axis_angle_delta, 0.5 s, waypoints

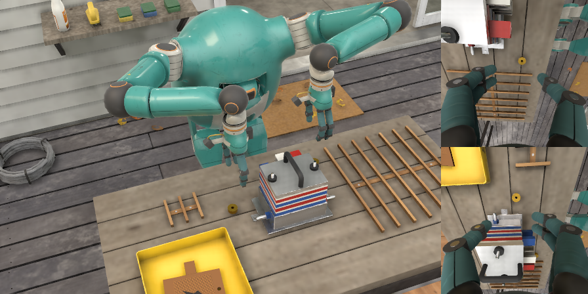R 515 -147 172, 1 1 -100, -100 0 -1, 68, tips 0 -48 146, 12 37 147, -12 38 147. L 446 121 183, 1 -1 -100, -100 0 -1, 69, tips 0 48 146, 12 -38 147, -12 -39 147. Base. Camera 1437 -438 1146, -71 19 -68, 31 95 -5

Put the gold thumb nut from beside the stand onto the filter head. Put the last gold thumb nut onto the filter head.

right position: -0.3 -1.0 -5.0; rotation: -0.25 -0.37 -0.89 0.6; gripper: 3.8; thumb: 0.0 2.0 0.0; index: 0.0 -1.1 0.0; middle: 0.0 -1.2 0.0
left position: -2.5 1.9 -5.0; rotation: 0.46 0.89 0.02 0.7; gripper: 3.8; thumb: 0.0 -2.0 0.0; index: 0.0 1.2 0.0; middle: 0.0 1.3 0.0
base: 0.0 0.0 0.0
